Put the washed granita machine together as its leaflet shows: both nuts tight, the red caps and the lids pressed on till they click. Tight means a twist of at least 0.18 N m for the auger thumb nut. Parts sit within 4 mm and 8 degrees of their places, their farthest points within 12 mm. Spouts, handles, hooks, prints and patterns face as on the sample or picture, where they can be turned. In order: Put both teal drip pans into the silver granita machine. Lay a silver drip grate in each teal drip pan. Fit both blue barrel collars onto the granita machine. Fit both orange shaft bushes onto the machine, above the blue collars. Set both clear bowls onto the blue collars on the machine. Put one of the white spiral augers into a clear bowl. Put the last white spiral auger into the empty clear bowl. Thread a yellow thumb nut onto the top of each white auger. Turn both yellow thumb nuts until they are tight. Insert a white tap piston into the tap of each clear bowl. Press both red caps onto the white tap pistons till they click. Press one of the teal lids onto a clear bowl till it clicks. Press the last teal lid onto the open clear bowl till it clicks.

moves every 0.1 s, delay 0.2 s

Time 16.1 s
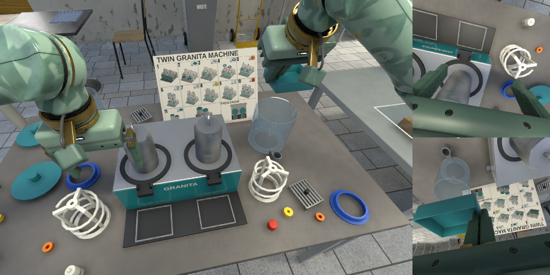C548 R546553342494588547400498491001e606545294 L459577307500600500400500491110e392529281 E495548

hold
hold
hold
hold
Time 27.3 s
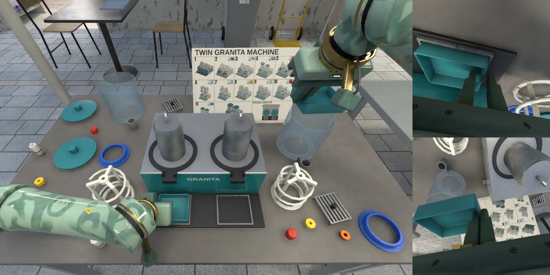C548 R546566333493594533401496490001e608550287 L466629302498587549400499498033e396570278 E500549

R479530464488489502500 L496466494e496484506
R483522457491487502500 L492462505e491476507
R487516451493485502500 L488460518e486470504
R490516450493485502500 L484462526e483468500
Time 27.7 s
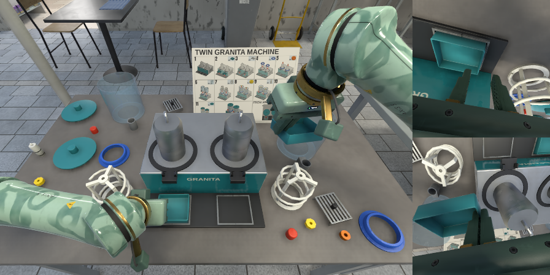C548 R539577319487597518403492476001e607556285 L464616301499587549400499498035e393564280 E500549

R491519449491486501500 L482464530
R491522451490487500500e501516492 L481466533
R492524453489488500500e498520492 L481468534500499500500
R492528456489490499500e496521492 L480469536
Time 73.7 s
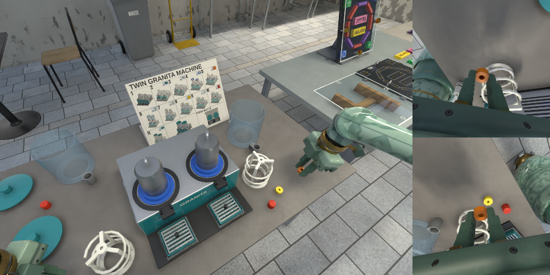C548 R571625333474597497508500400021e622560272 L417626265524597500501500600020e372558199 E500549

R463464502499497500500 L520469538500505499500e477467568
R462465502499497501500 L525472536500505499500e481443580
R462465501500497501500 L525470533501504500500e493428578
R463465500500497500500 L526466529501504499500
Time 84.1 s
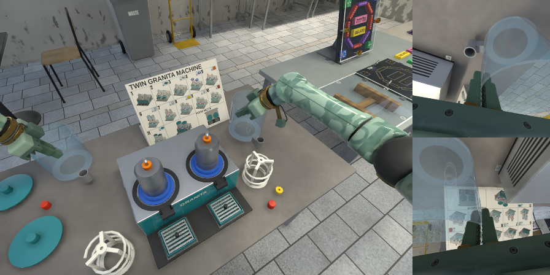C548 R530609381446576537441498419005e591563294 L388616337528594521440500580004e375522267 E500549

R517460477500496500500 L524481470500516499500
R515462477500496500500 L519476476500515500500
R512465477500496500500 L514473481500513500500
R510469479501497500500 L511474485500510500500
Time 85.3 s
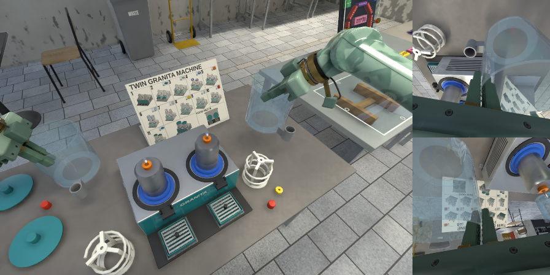C548 R541580362443576532449498414005e613551285 L402598319533594508474501597004e369514251 E500549

hold
B497506500
B492515500
B486524499
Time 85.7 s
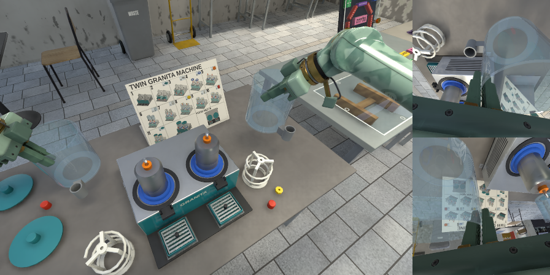C548 R540580362443576532449497414005e612551285 L402598319533594509474500597004e368514251 E500549

R497497497502500499500 B483530499
B482532499
L500499500501500500500 B484529499
B488522499
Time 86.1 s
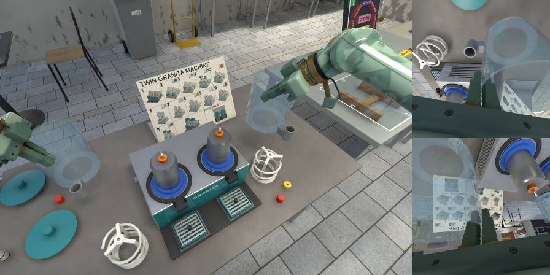C548 R541580362443576533449499414005e615551286 L403598319533594509474500597004e371514252 E500549

B493512500
hold
hold
hold
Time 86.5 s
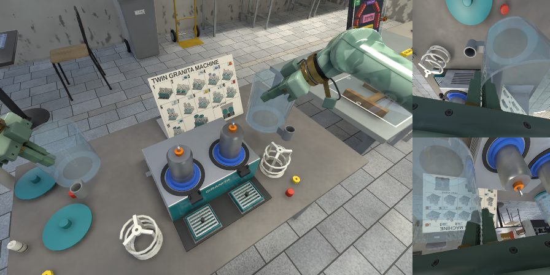C548 R541580362443576533449499414005e613551285 L402598319533594509474500597004e369514251 E500549

hold
hold
hold
hold
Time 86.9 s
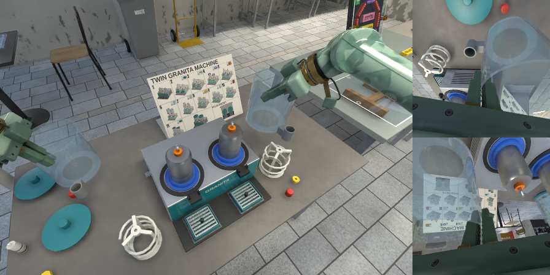C548 R541580362443576533449499414005e613551285 L403598319533594509474500597004e369514251 E500549

R497489496 L506499508
R492478492 L513500517
R489469490 L520500525
R486464489 L525498527
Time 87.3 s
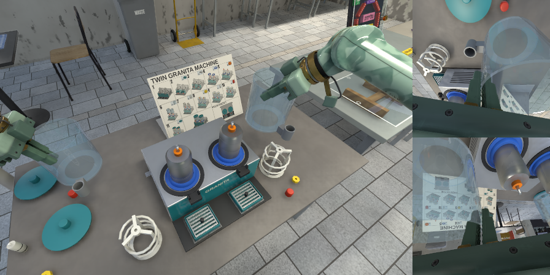C548 R539576361444576533448499414005e613549285 L405598323533594509474500597004e371513256 E500549

R484460487 L531489523
R482458485 L536479516
R480458482 L537471508
R477461481 L537468502e511484505
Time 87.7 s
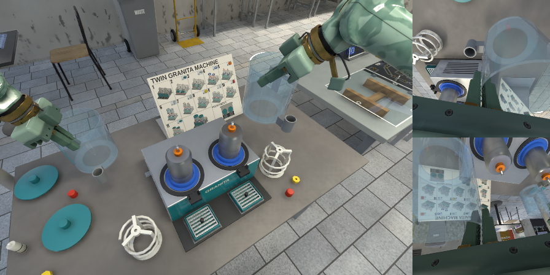C548 R532560355444576532448498414005e612541287 L418595332533594509474500597004e379508268 E500549

R473467479 L536466498e508486501
R469473476 L534466496e506489500
R466480473500499500500 L534465495e507488500
R466488471 L534466493e507488500
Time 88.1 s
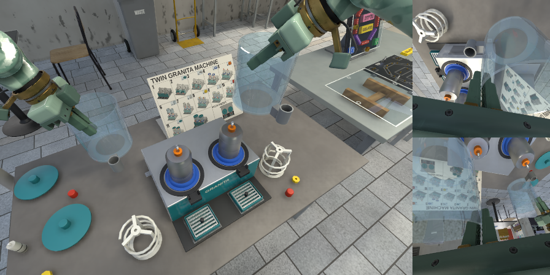C548 R519544345444576532449499414005e608533291 L436579332532594509474500596004e383501269 E500549

R472506475 L534466492e506490500
R480523481 L534466491e505495502
R490532489500500500500 L534466489e506496503
R498531496 L534467488e507494503
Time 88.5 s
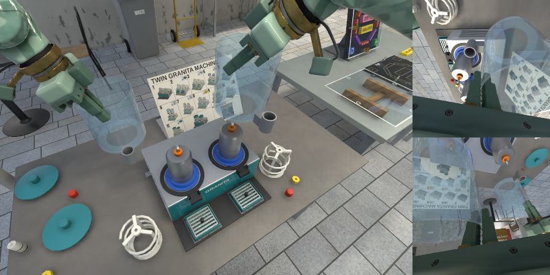C548 R509548336444576532449499414005e604532294 L449567329532594509474500596004e387497270 E500549

R500527499 L535468486e509492504
R501521499 L535469484e510492505
R501511499 L535473482e511494507
L537476481e512497510
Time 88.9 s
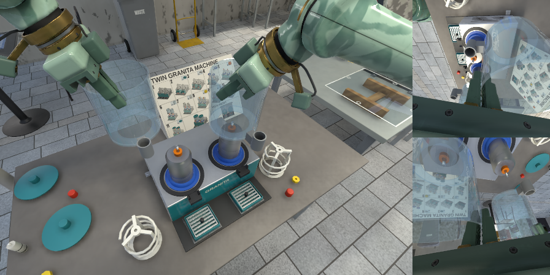C548 R508560335444576532449498414005e605539293 L463553323532594509474500596004e390493271 E500549

L539483480e515498513
L540491479e519496514
L537505480e519498515
L532516484e517505518
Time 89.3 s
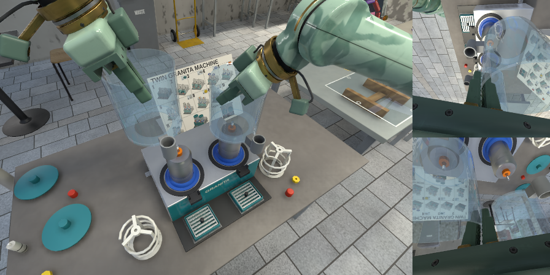C548 R508561335444577532449498414005e605540293 L480546314532594509474500597004e397491277 E500549

L519526490
L506530496500500499500
L500528498
L499521499
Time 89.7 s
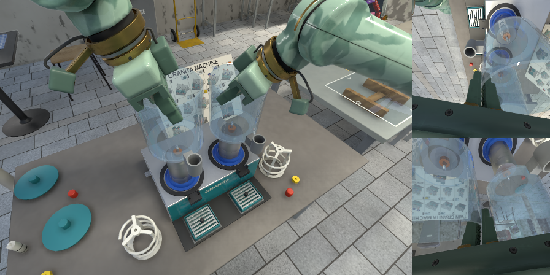C548 R508561335444577532449498414005e605540293 L489556310533594509474500597004e402494283 E500549

L499511499
hold
hold
hold
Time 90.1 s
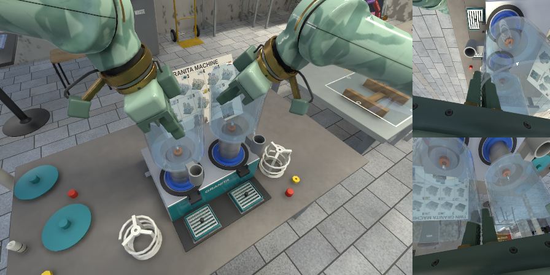C548 R508561335444577532449498414005e605540293 L489563310533594509474500597004e402496285 E500549

hold
R500504499 L500508499
R499508499500501500500 L499516499e498511506
R499509499 L499514499e498510505
R499507499 L499508499501500500500
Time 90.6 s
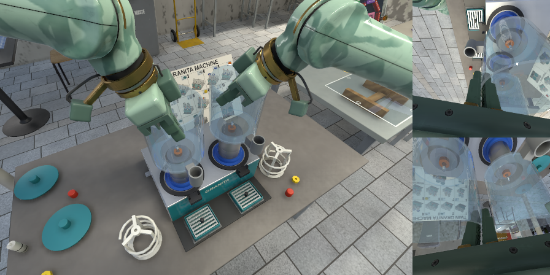C548 R508563335444577532448498414005e605541293 L488566310533594509474500597004e402499286 E500549

R500506499 L500507499
R501506499 L500508499
R501506499 L500517499
R500508499 L499528499
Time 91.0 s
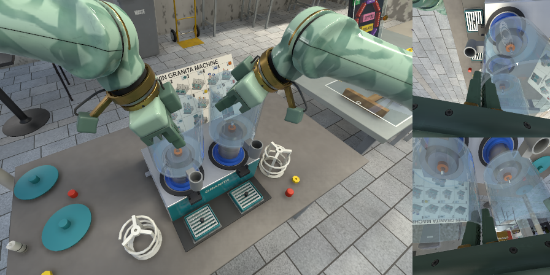C548 R508566335444576532448498415005e605543293 L488570310533594510474499597004e402500287 E500549

R500517499 L499533499e502521511
R500528499 L499532499e500525511
R500533499 L500527499e499523509
R500533499 L500522499e501518507
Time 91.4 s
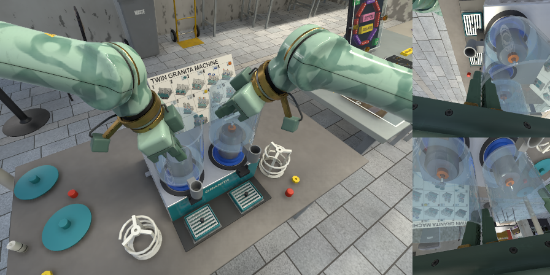C548 R508575335444576532448498415005e605548291 L488584310533594510474499597004e403509291 E500549

R500529498e499511497 L500514499e500512504
R501524498e501513495 L499509499
R501516499e500511496 L499506499
R500510499 L500506499
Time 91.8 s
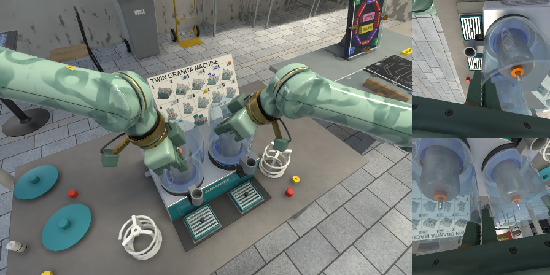C548 R508588335444576532448498415005e606555289 L488591310533594510474499597004e403515293 E500549

R500507499 L500507499500500500500
R500506499 L500508499499500500500
R501507500500500500500 L500511499498500499500
R500509500498500501500 L499513499
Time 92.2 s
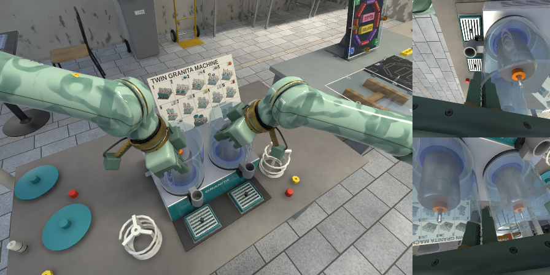C548 R508592335444576533448498415005e605558289 L488593311533594510474499596004e403516294 E500549

R500510500
R500512500497500501500
R500512501
R500512502
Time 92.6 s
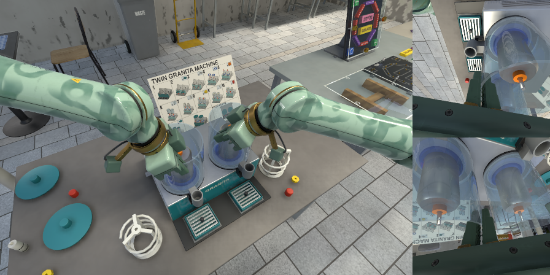C548 R508593336443575534448499415005e606559289 L488595311534593511474498596004e403517295 E500549

R500512503496500500500
hold
hold
R500514503 L499510501496501500500
R500516504495500500500
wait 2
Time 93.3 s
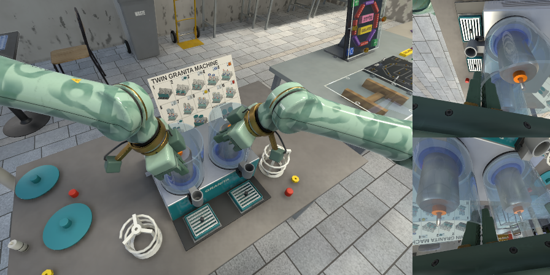C548 R507593336443575534447499415005e605559289 L488595311534593511474498596004e403517295 E500549

hold
hold
R502515504 L499511502495500500500
R502516505495499501500 L499512503
R502517505 L499512504494500500500
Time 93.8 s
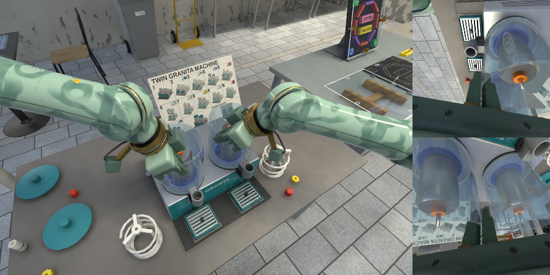C548 R507593336444576533447498415005e605559290 L488595311534593511474499596004e403517295 E500549

R502517505495500501500 L498513504
hold
hold
hold
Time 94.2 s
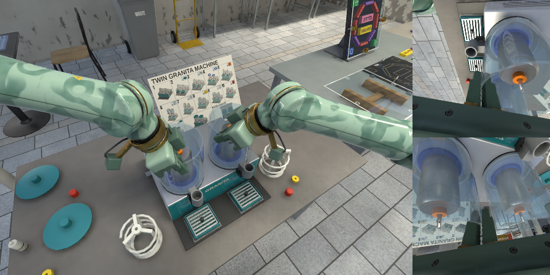C548 R508594337443576532448496415005e605559290 L488595312534594508474501596004e403518296 E500549

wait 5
R501509502497500500500
R501503501498500500515
R501502501
R499500501499500501500
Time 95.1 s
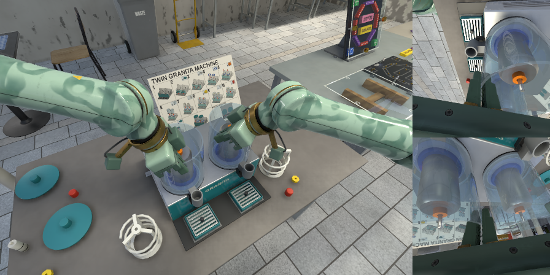C548 R508594336443576531448496415020e605559288 L488594311534594507474502596004e402517295 E500549

hold
R500499501
R505491498
R511482495
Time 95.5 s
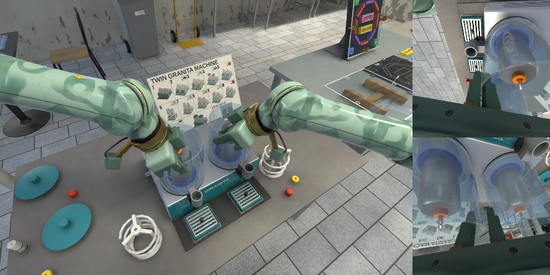C548 R508593336442576531448495415020e606559288 L488595311534594507474502596004e403517295 E500549

R515477493
R517475493499499499504
R525476496499497497500
R535479500499495495500
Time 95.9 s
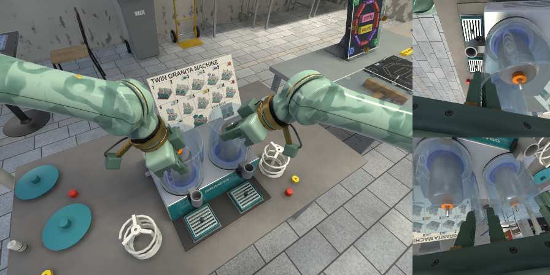C548 R514584332442576531448495415024e612553286 L488595311534594507474502596004e402517295 E500549

R544489506499493493500
R549499512499492492500
R550509516498491491500
R549515518498490491500
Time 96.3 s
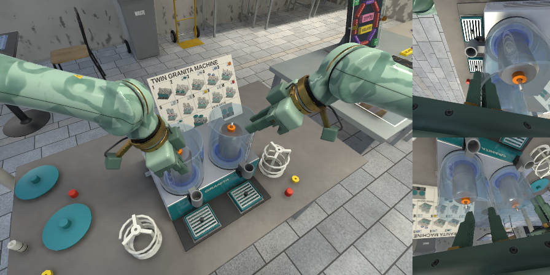C548 R535578335448582524457499410024e620546279 L488595311534594507474502596004e402517295 E500549

R545521520498489490500
R543525521497489490500
R541529521497489490500
R539532521498489491500
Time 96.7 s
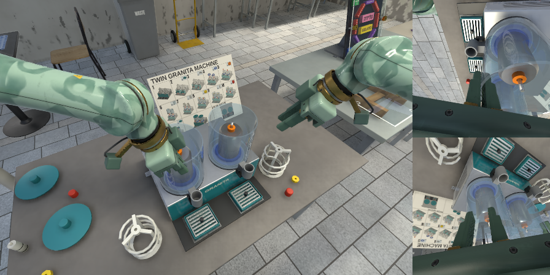C548 R552586342455588515471501404024e622546277 L488595311534594507474502596004e403517295 E500549

R537533520498490492500
R534534519497491493500
R528534517497492493500
R522533514498493494500
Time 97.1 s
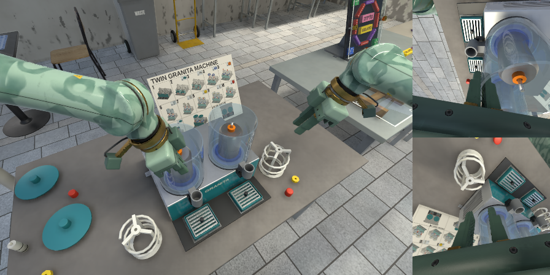C548 R569599350462593505486500401024e618550280 L488595311534594507474502596004e403517295 E500549

R513532510499495496500
R505530507500497497500
R499526505
R495520503500500499500
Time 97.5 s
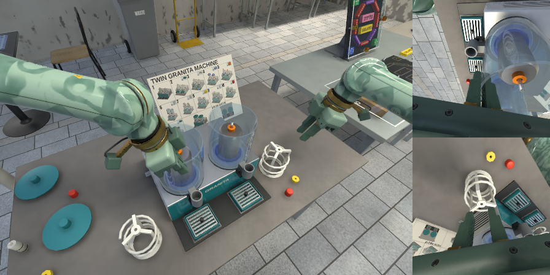C548 R575614354468595501495499400024e613555284 L488595311534594507474502596004e403517295 E500549

R496512501
hold
hold
hold
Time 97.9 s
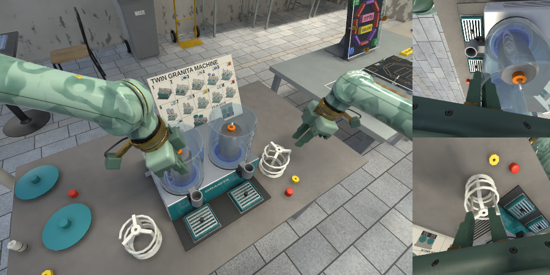C548 R574618354468595501494499400024e611557284 L488595311534594507474502596004e403517295 E500549

hold
R499501502
R499502503
R498502503
hold
R499501502
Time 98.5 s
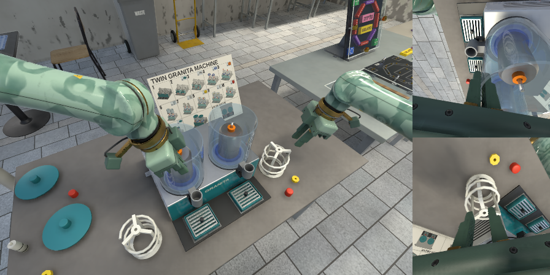C548 R574619355468595501494499400024e611558285 L488595311534594507474502596004e403517295 E500549

hold
hold
R497507501
R494517500501500499500
R492523499
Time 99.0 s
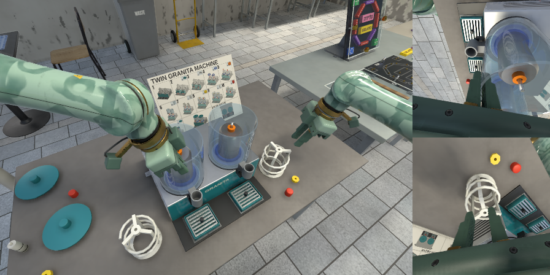C548 R573621355468595501494499400024e610558285 L488595311534594507474502596004e403517295 E500549

R492522500
R493520501
R495517501
R496513501
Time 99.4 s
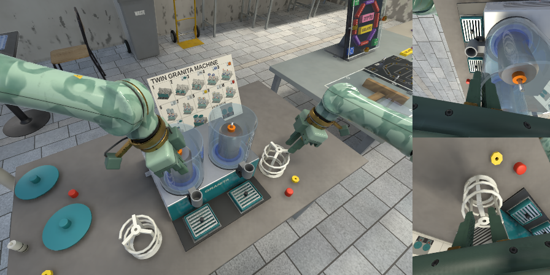C548 R571629354469595502494500400024e608563285 L488595311534594507474502596004e403517295 E500549

R498508502
hold
R499501501
R499501501500500500476
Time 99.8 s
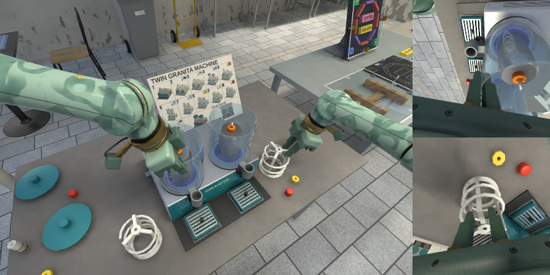C548 R570632354469595502494500400024e606564285 L488595311534594507474502596004e403517295 E500549

hold
hold
R499500501
hold
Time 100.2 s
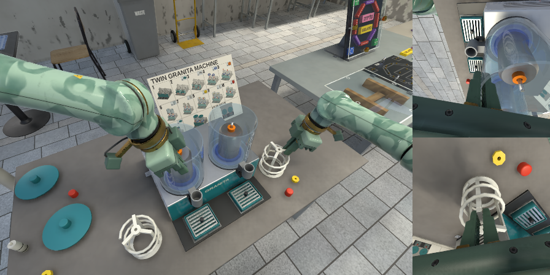C548 R570633354469595502494500400007e606564285 L488595311534594507474502596004e403517295 E500549

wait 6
R499489501
R499476501
R500466502499500500500
R499460502e508479503
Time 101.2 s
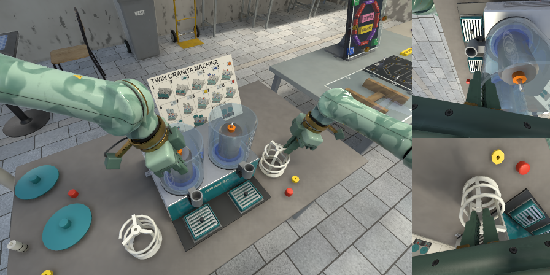C548 R570627354469595502494500400007e608562285 L488595311534594507474502596004e403517295 E500549

R498453503e509475503
R497449503
R498447503499499500500
R497446503
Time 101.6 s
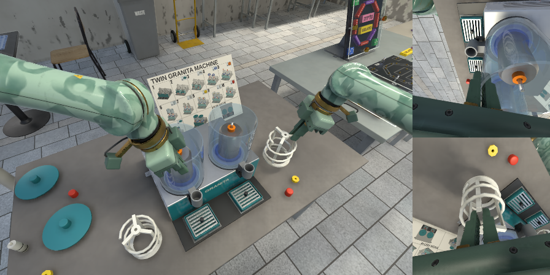C548 R570607355469595501494500400007e612552286 L488595311534594507474502596004e402517295 E500549

R497446503500499501500
R496446504500499501500
R495447503
R491447503499499500500
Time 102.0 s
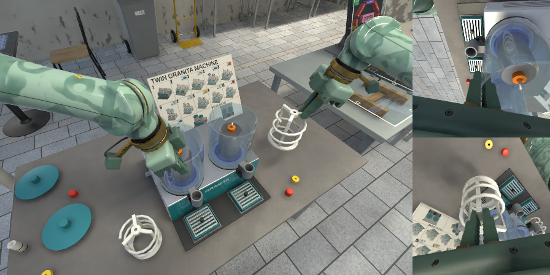C548 R568581355468595501497499400007e612542288 L488595311534594507474502596004e402517295 E500549

R486448502
R480451501500499500500
R471458498
R462465496500499500500
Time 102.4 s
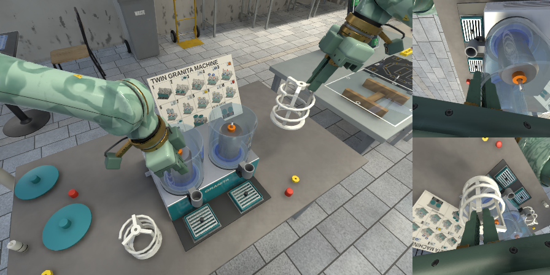C548 R562559354469595500498499400007e609530291 L488595311534594507474502596004e403517295 E500549

R454474495
R449482494500499500500
R447492495
R448502496
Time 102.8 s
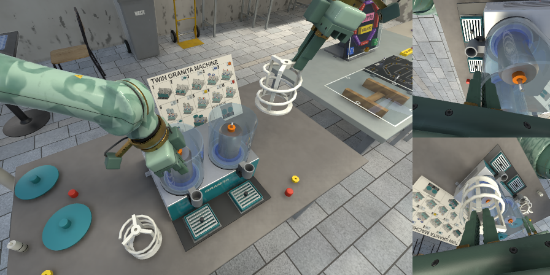C548 R545549351469595500499499400007e601522296 L488595311534594507474502596004e403517295 E500549

R455516498499499501500
R466528499
R480535500e497518503
R492535500
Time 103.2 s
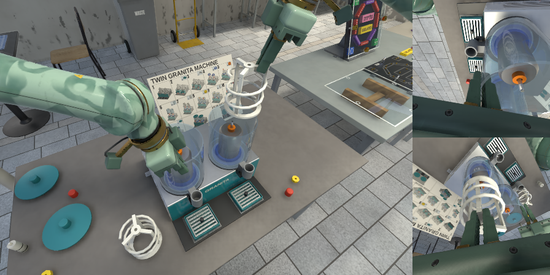C548 R526554349469595498500498400007e592524300 L488595311534594507474502596004e403517295 E500549

R499531501
R500525502
R500514501
R499505501
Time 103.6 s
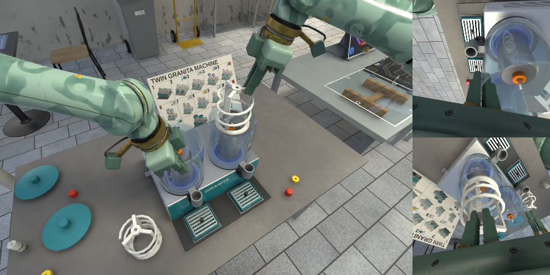C548 R524568349469595499500498400007e593532300 L488595311534594507474502596004e403517295 E500549

hold
hold
R499506501501500500500
R499511500
R499511501
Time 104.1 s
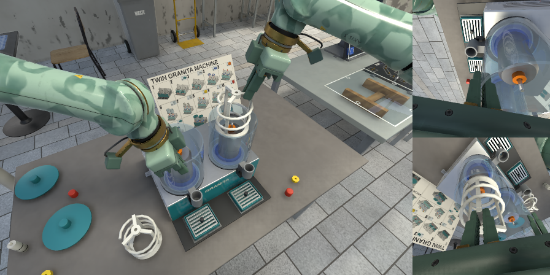C548 R525569349469595499500499400007e593533300 L488595311534594507474502596004e403517295 E500549

R499509502500500500500
R499508502
R500510501
R500519501
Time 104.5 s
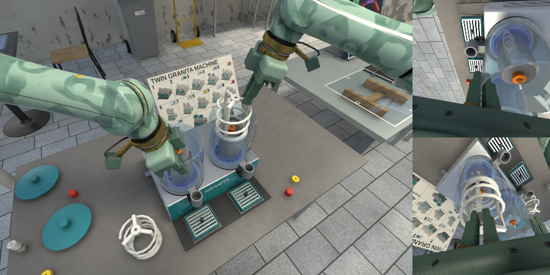C548 R524573349469595500500500400007e594535300 L488595311534594507474502596004e403517295 E500549

R499530501
R499535501
R499532501
R499522501
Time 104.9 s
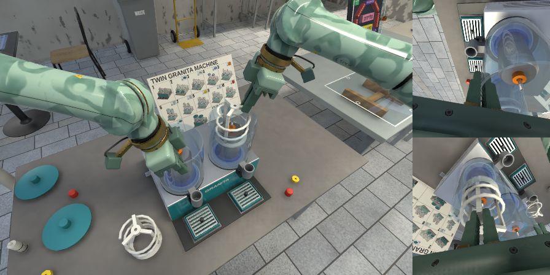C548 R525583349469595500500500400007e594542299 L488595311534594507474502596004e403517295 E500549

R499512501
R499508502
R499508502
R499510501
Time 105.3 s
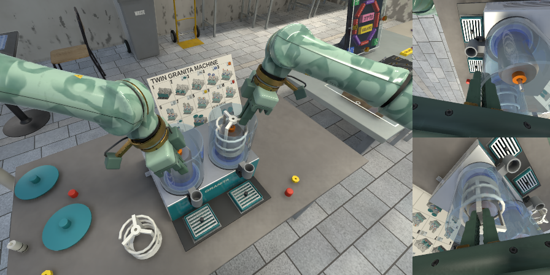C548 R525591349469595500500500400007e594546299 L488595311534594507474502596004e403517295 E500549

R499511501
R499509501
R499507501
hold
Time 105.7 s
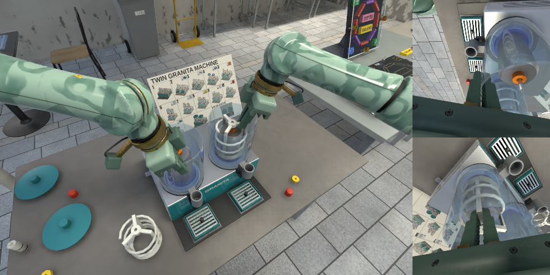C548 R524595349469595500500500400007e594548298 L488595311534594507474502596004e403517295 E500549

hold
hold
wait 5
R500501502500500500517
hold
